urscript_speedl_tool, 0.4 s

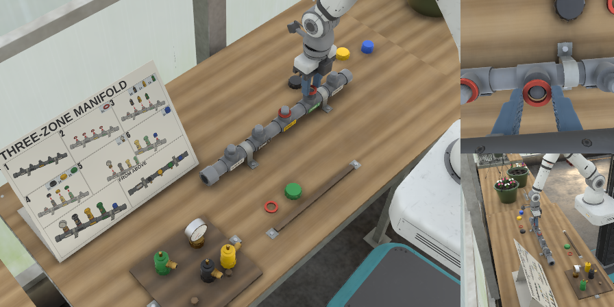R 211 1126 1101, 1 100 0, 73 0 68, 32. Base. Camera 1228, 0 79 61, 100 0 0

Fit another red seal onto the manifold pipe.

speedl(in_tool([0.001, 0.000, 0.048, 0.00, 0.00, 0.00]), a=5)
rq_move(204)
set_base([0.000, 0.000, 0.000])
